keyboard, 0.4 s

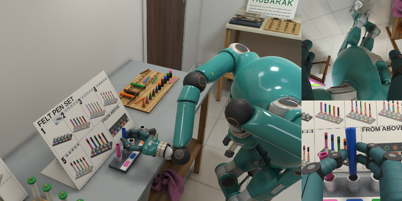R -101 783 893, -90 1 44, 44 0 90, 10, tips 0 -14 145, 12 14 146, -12 14 146. L 303 678 694, 31 91 28, -68 1 73, 126, tips 0 75 145, 12 -74 147, -12 -74 147. Base. Camera 888, 0 56 83, 100 0 0

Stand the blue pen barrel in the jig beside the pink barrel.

R> f13 x10
